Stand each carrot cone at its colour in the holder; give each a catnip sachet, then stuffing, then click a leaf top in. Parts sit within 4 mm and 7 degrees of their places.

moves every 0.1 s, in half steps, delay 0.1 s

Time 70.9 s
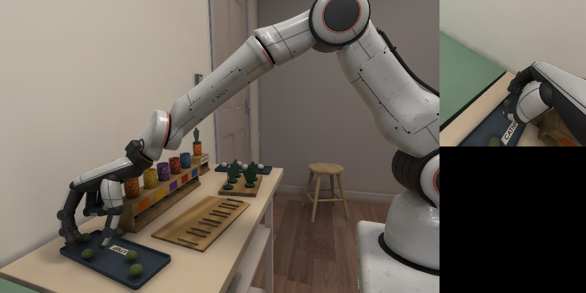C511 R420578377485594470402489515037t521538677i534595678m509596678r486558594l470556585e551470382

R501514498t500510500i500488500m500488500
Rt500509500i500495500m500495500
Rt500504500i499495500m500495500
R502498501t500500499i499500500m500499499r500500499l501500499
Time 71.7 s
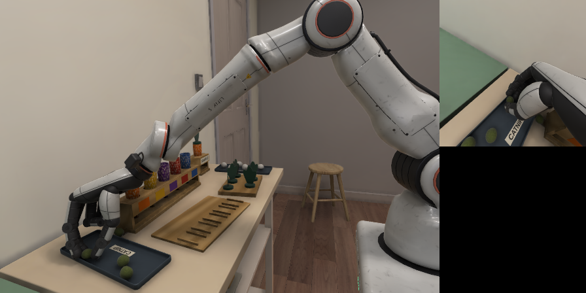C511 R420580377484594471402489516017t522546676i533584678m509585678r486558592l470556583e551470382

R511428519
R513410528501502498500
R518402542505504497500
R522408553508506493500i500500499
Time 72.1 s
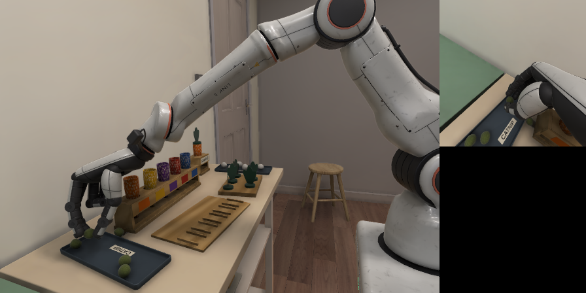C511 R422564381484594471402488517016t522546677i533583679m509585678r486557590l470556582e559465382

R525420568509508492500
R529432579512510491500
R532444589513510490500
R532452592514510488500
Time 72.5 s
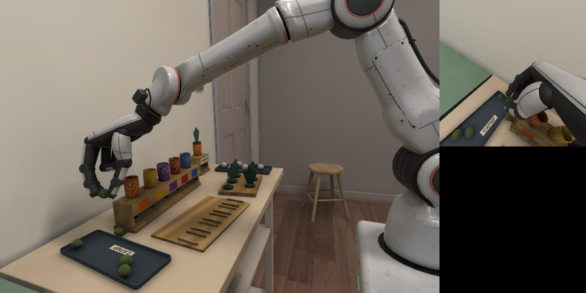C511 R427549397487597479403492522016t522546677i533583678m509584678r486557590l470556582e566462383

R534466596514512488500
R536476597516512490500
R536484597517512488500
R534492596516512490500
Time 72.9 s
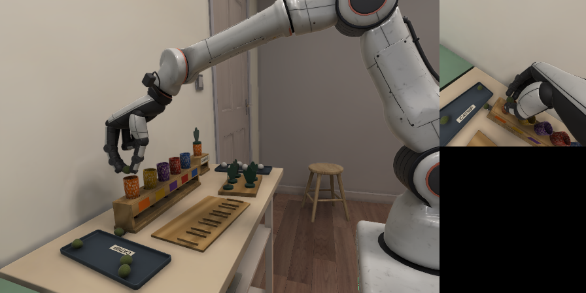C511 R434542418493599490405497530016t522546677i533583678m509584678r486557590l470556582e568461385

R529506579513510490500
R524514560511508493500
R514524534507504495500
R506530515
